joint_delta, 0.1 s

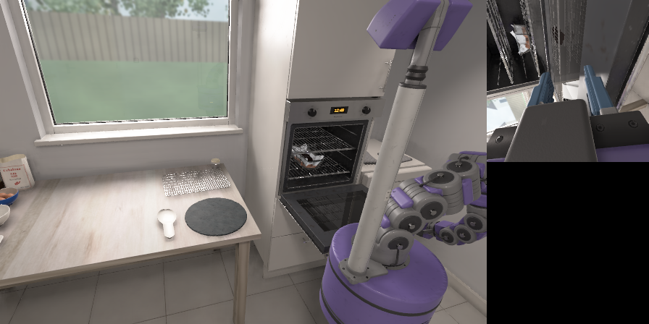R joints 106 21 -19 27 102 28 -94, 277 -408 876, 93 9 -36, -34 -21 -92, 44. Torso joints 112. Base. Camera -500 653 1649, 86 -27 -43, -28 -96 4

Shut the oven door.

R559517518494453496538500 B500500500
